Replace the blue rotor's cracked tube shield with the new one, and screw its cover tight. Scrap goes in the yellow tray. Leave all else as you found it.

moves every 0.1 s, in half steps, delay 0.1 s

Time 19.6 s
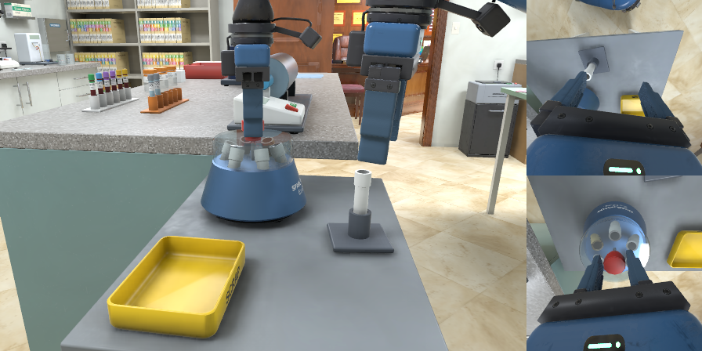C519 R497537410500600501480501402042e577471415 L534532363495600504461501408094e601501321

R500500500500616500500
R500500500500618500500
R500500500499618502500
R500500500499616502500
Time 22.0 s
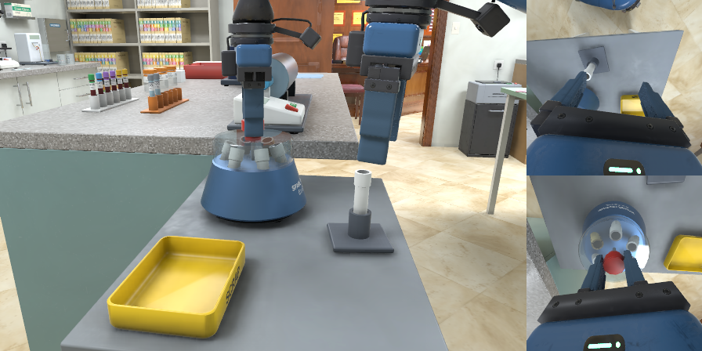C519 R497538410500600500532500405034e576471415 L534532363495600504461501408094e601501321

R500496500503384500500
R502496501502382501500
R502496501502382501500
R500496500502384501500
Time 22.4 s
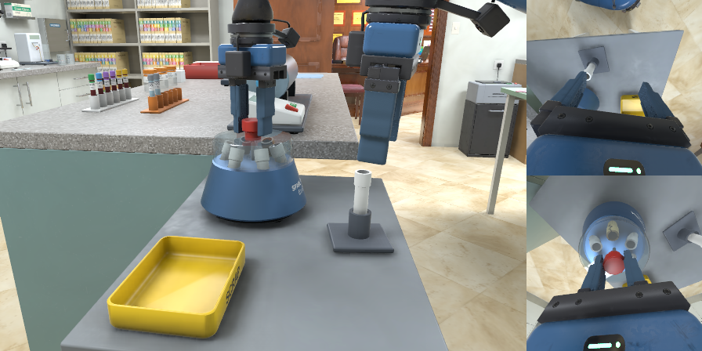C519 R497537410500600500594500466034e577471415 L534532363495600504461501408094e601501321

R500496500502384501500
R500496500500384500500
R500496500500382500500
R500496500500382500500
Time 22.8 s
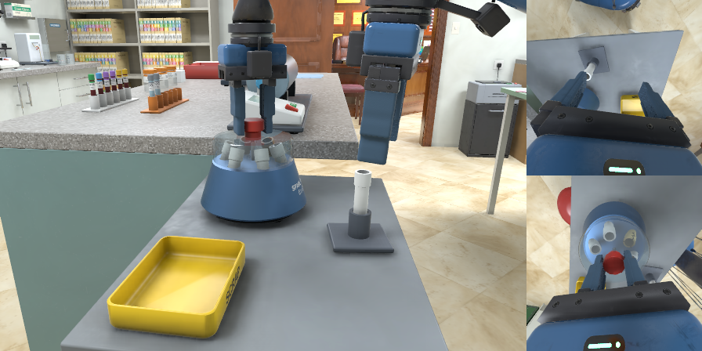C519 R497537410500600500586500552034e577471415 L534532363495600504461501408094e601501321

R500494500500384500500
R500494500500392500500
R500494500500432500500
hold
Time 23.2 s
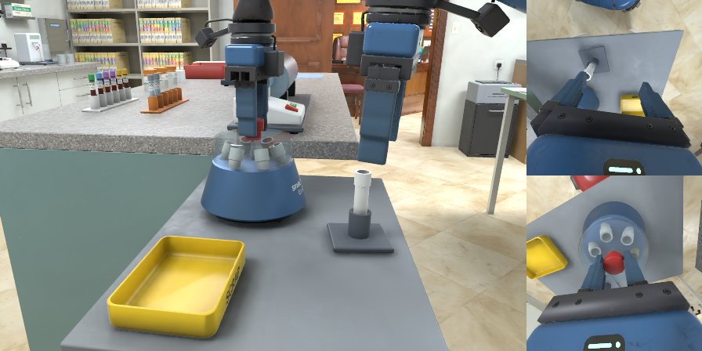C519 R497537410500600500520500598034e577471415 L534532363495600504461501408094e601501321

hold
hold
R500494500500500500510
R500494500500500500508
hold
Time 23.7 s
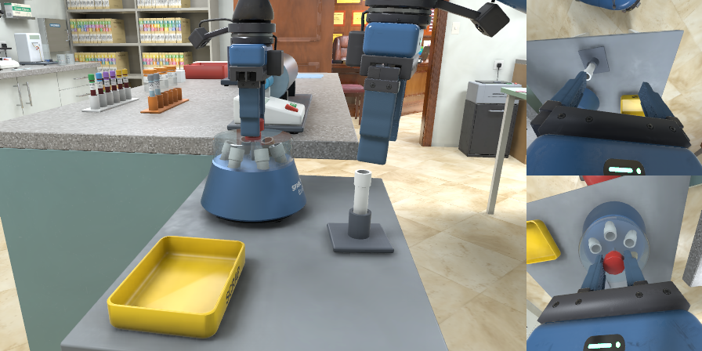C519 R497537410500600500516500599036e576471415 L534532363495600504461501408094e601501321

hold
R503502500500526500500
R503504500500574500500
R502502501500606500500
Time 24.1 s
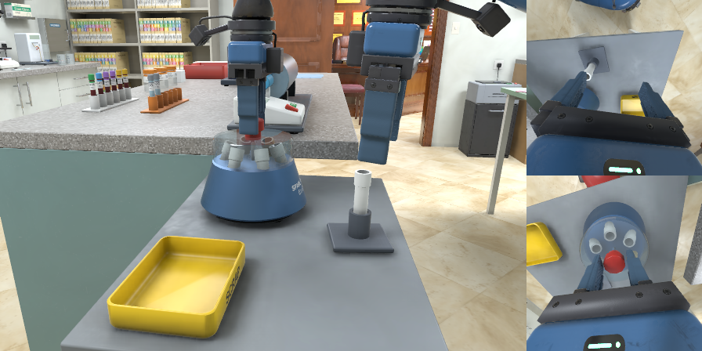C519 R497537410500600500532500595042e577471415 L534532363495600504461501408094e601501321

R502502501500616500500
R502500501500618500500
R501500498500618500500
R501500498500616500500
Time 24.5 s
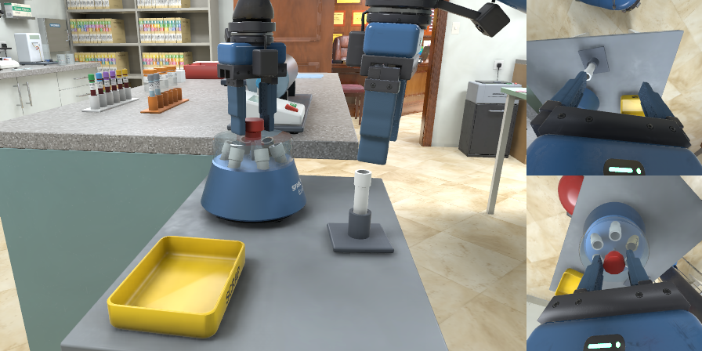C519 R497537410500600500593500536042e577471415 L534532363495600504461501408094e601501321

R500500500500618500500
R500500500500618500500
R500500500500618500500
R500500500500618500500
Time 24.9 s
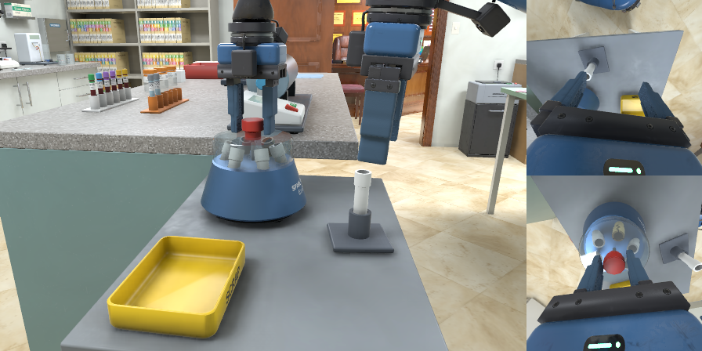C519 R497537410500600501586500449042e576471415 L534532363495600504461501408094e601501321

R500498500499618502500
R500498500500616503500
R502500501500616500500
R501500498500618500500
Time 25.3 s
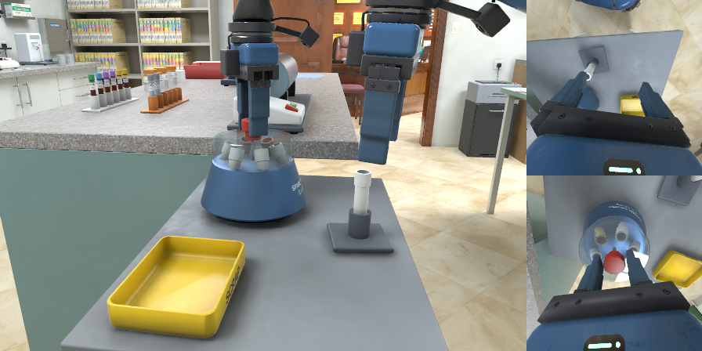C519 R497537410500600501514501401042e577471415 L534532363495600504461501408094e601501321

R500500500500618500500
R500500500499618502500
R500500500499618502500
R500500500500616500500
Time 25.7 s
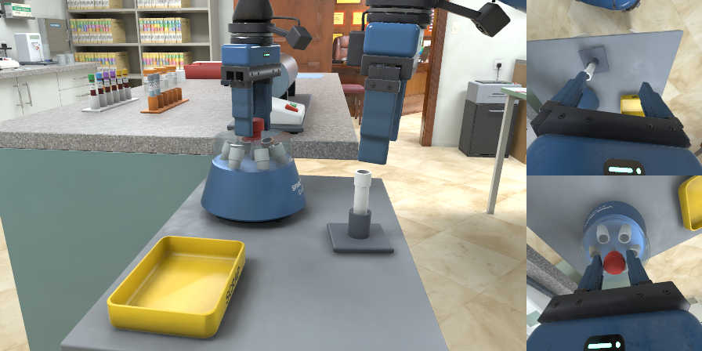C519 R497537410500600501431500428042e577471415 L534532363495600504461501408094e601501321

R500500500500616500500
R500500500499618502500
R500500500499618502500
R500498500500590500460
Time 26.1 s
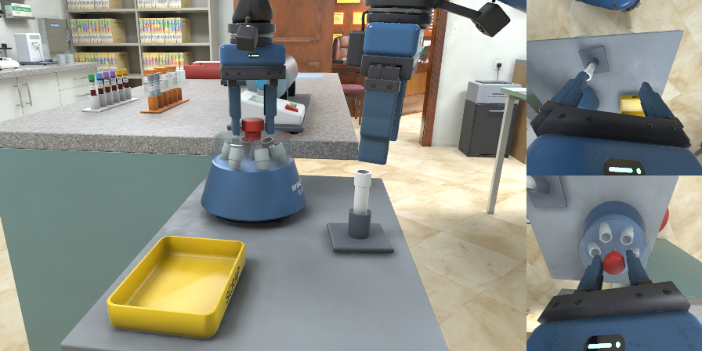C519 R497538410500600500400500509042e576471415 L534532363495600504461501408094e601501321

R500498500500542500460
R501500498500510500460
R500500500500500500464
R500500500
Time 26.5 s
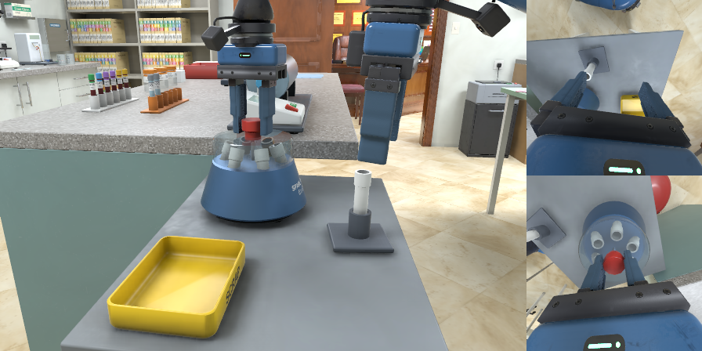C519 R497537410500600500407500538034e576470415 L534532363495600504461501408094e601501321

hold
R500500500500474500500
R500500500500426500500
R500500500500394500500
R500498500500384500500
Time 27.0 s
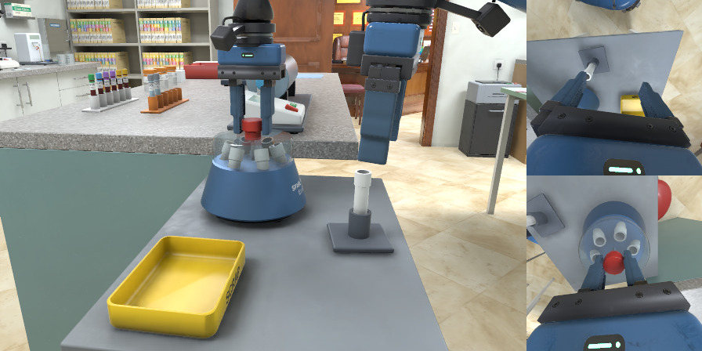C519 R497537410500600500400500502034e576471415 L534532363495600504461501408094e601501321

R500498500500382500500
R500498500500382500500
R500498500500384500500
R500498500501384498500
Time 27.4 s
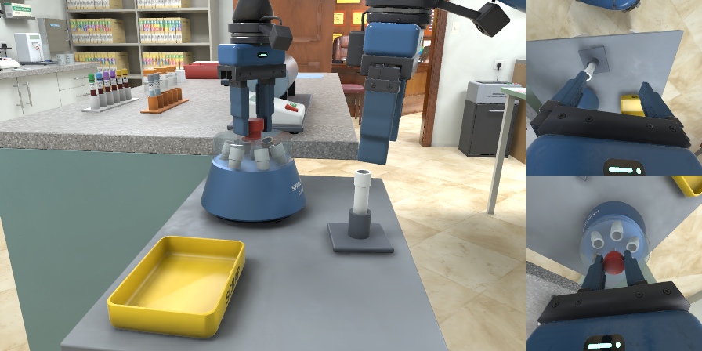C519 R497537410500600500437500423034e577471415 L534532363495600504461501408094e601501321

R500498500501382498500
R502498501501382498500
R502498501503384500500
R502498501503384500500
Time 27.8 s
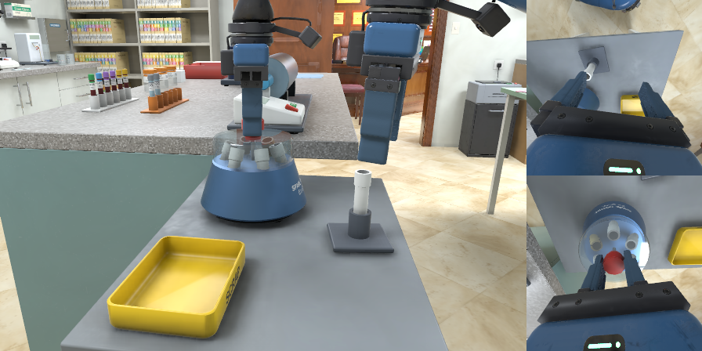C519 R497537410500600500521500402034e577471415 L534532363495600504461501408094e601501321

R502496501503384500500
R502496501503382500500
R500496500502384501500
R500496500502384501500
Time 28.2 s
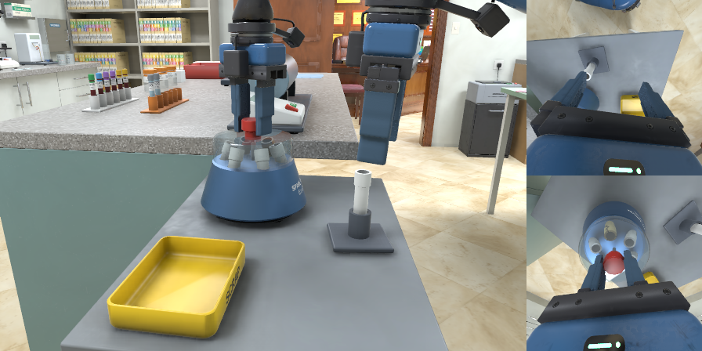C519 R497537410500600500589500455034e577471415 L534532363495600504461501408094e601501321

R500496500500382500500
R500496500500382500500
R500496500500382500500
R502496501500384500500
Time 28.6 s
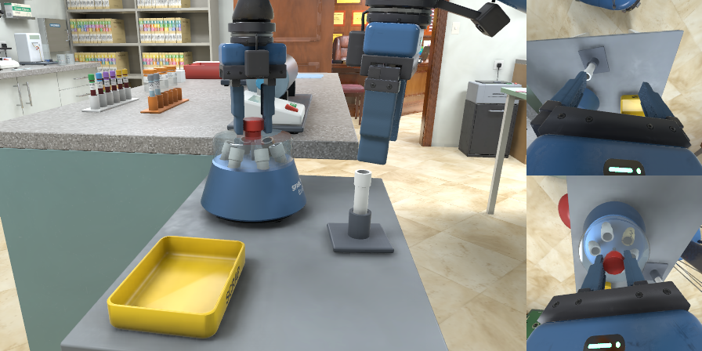C519 R497537410500600500591500542034e577471415 L534532363495600504461501408094e601501321

R502494501500384500500
R500494500500384500500
R500494500500410500500
R500494500502456501500
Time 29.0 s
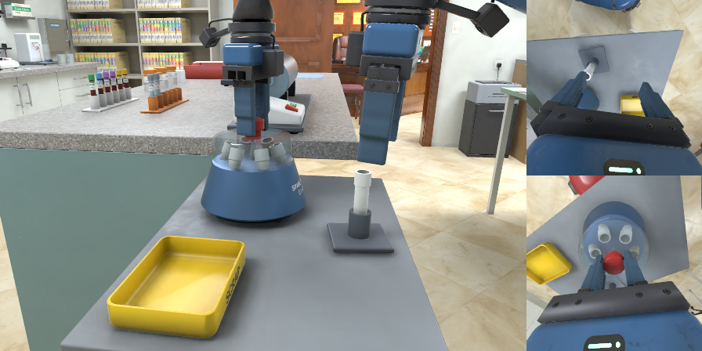C519 R497537410500600500527500596034e577471415 L534532363495600504461501408094e601501321

hold
hold
R500494500500500500510
R500494500500500500508
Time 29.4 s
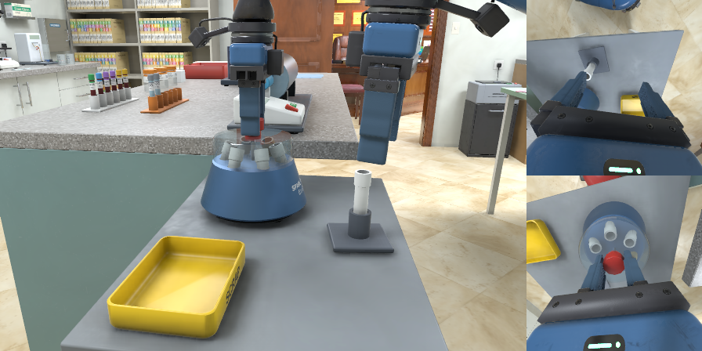C519 R497537410500600500516500599034e577471415 L534532363495600504461501408094e601501321

hold
hold
hold
hold
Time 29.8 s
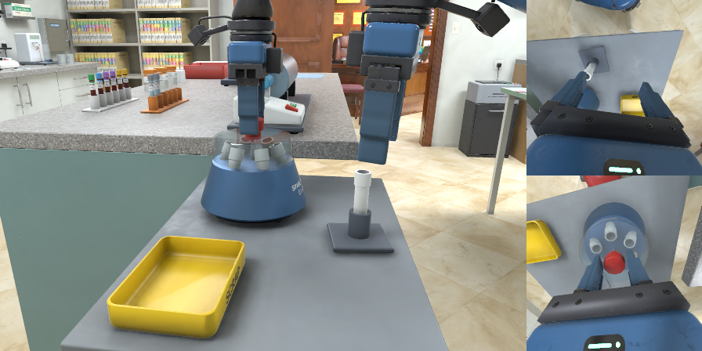C519 R497536410500600500516500599042e577471415 L534532363495600504461501408094e601500321

R503502500501508498500
R502502501500550500500
R500502500500594500500
R500502500500614500500
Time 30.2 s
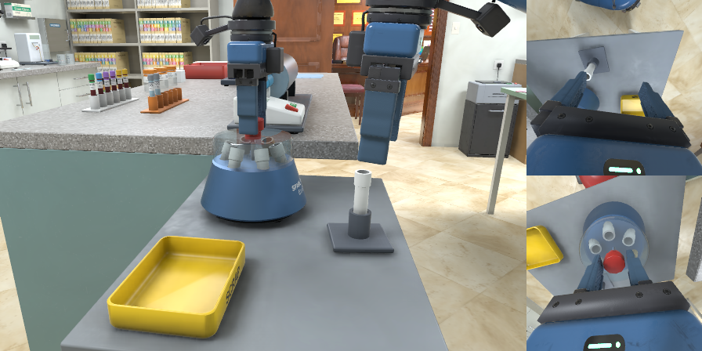C519 R497537410500600500541500591042e576471415 L534532363495600504461501408094e601501321

R500500500500618500500
R503498500500618500500
R500498500502618501500
R500500500502616501500
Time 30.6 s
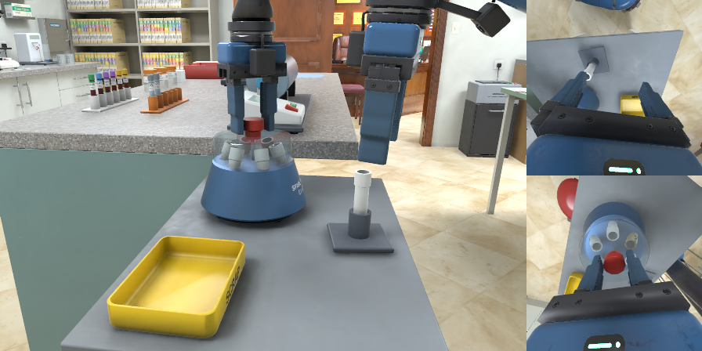C519 R497537410500600500597500525042e576471415 L534532363495600504461501408094e601501321

R500500500499616502500
R500500500499618502500
R502500501500618500500
R503500500500616500500
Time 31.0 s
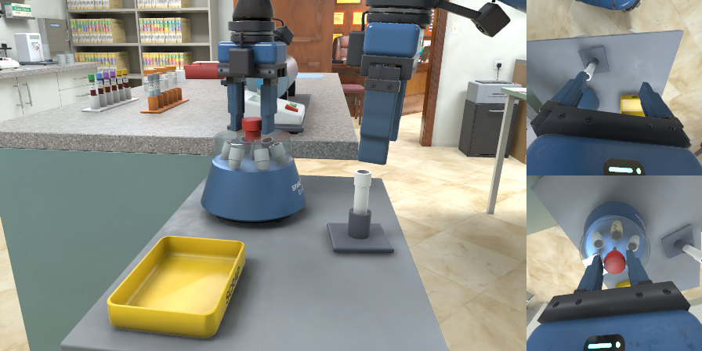C519 R497537410500600501580501440042e577471415 L534532363495600504461501408094e601501321

R501500498500618500500
R500500500499618502500
R500500500499618502500
R500500500500616500500
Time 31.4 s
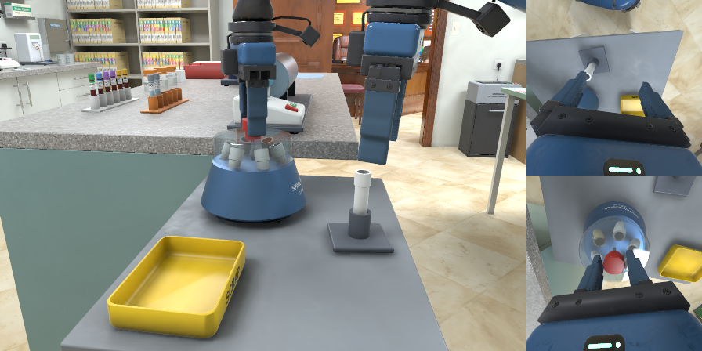C519 R497537410500600501503501400042e577471415 L534532363495600504461501408094e601501321

R500500500500618500500
R500500500499618502500
R500500500499618502500
R500500500500616500500
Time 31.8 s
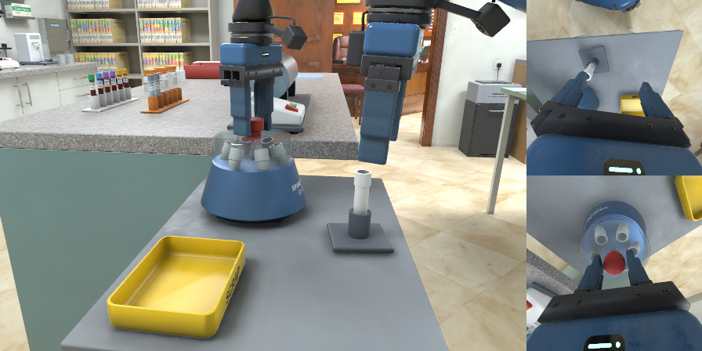C519 R497537410500600501423500436042e577471415 L534532363495600504461501408094e601501321

R500500500500616500500
R500498500499618502500
R500498500499610502460
R503500500500568500460
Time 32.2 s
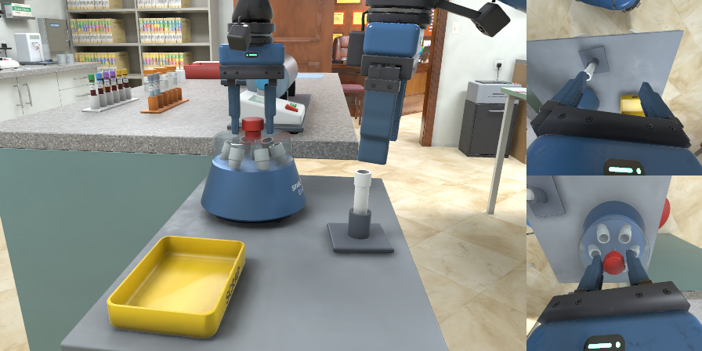C519 R497537410500600500402500519042e576471415 L534532363495600504461501408094e601501321

R501500498500522500460
R500500500
R500500500500500500463
hold
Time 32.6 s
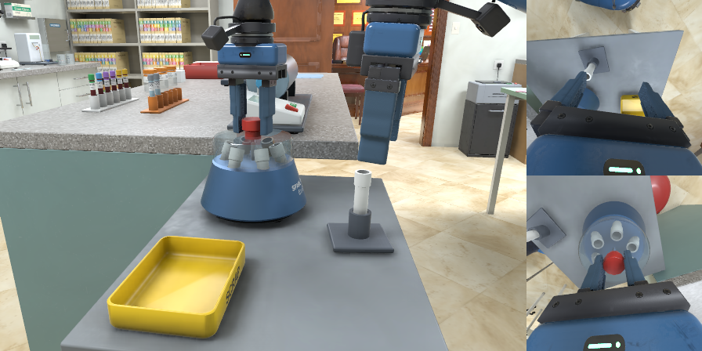C519 R497537410500600500407500538035e577471415 L534532363495600504461501408094e601501321

R500500500500492500500
R500498500500450500500
R500498500500406500500
R500498500501386498500
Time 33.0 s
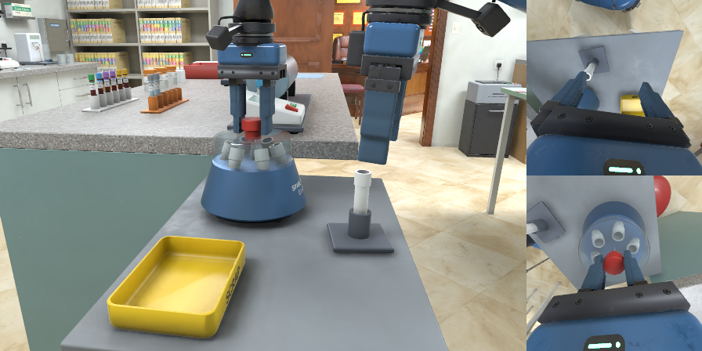C519 R497537410500600500401500512034e577471415 L534532363495600504461501408094e601501321

R500498500501384498500
R500498500501384498500
R500498500501384498500
R500498500501382498500
